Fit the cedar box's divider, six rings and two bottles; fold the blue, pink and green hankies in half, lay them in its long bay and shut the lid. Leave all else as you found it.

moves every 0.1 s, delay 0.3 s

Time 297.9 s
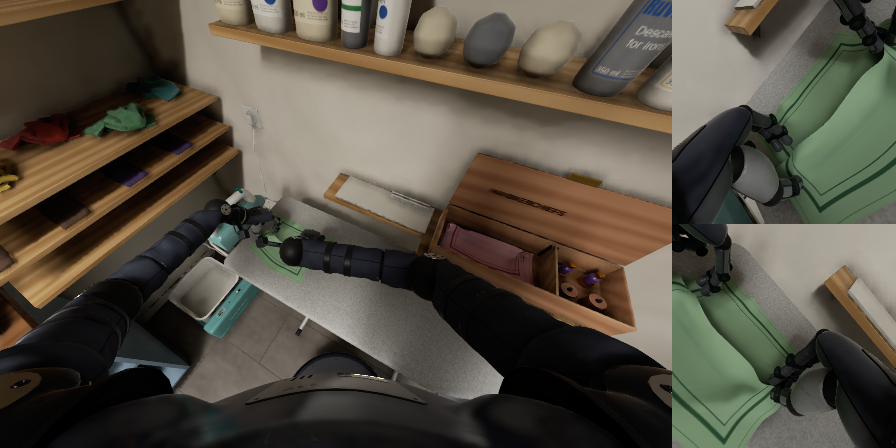C555 R481673342500600500523500597000t515536625i525549625m506550626r490543556l478542551e552611294 L442678365500600500424500435039t515480624i524427625m506427625r490460566l478461559e401607279 E500554

L501504499
L501503500
hold
Lt500504500i500495500m500495500
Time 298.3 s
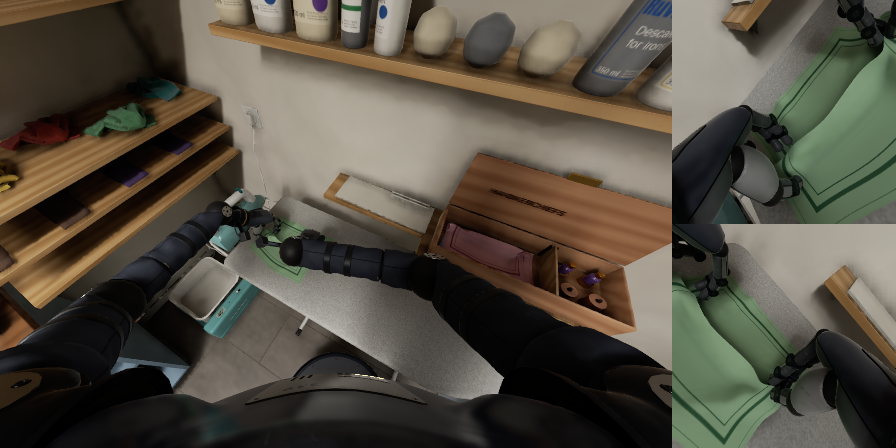C555 R481673342500600500523500597000t515536625i525549625m506550626r490543556l478542551e552611294 L442680365500600500424500435039t515480624i524427625m506427625r490460566l478461559e402608279 E500554

L500503500t500514500i500485500m500485500
Lt500525499i500474499m500473499
Lt501532497i500465496m499465497
Lt501534492i499476496m499465495
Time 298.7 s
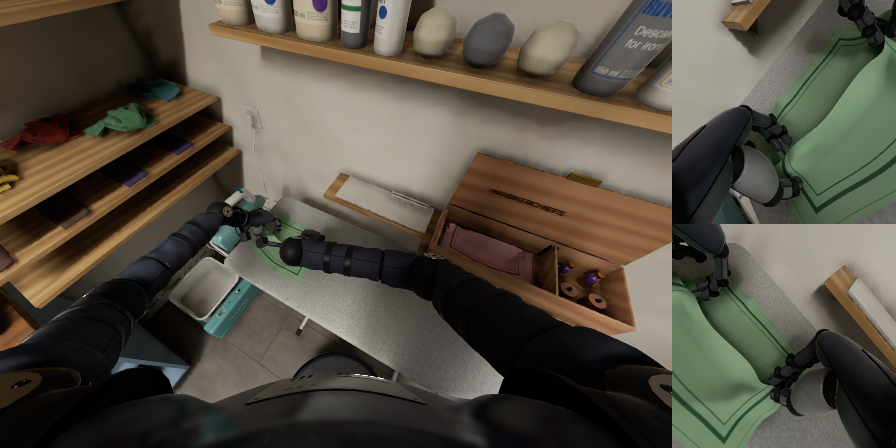C555 R481673342500600500523500597000t515536625i525549625m506550626r490543556l478542551e552611294 L442680365500600500424500435042t515482624i524424625m506424625r490460566l478461559e402608279 E500554

Lt501517495i500494499m499474495
Lt500500501i500504502m500493499
Lt499492504m501510504
L500499499t499493503i500504501m501514504
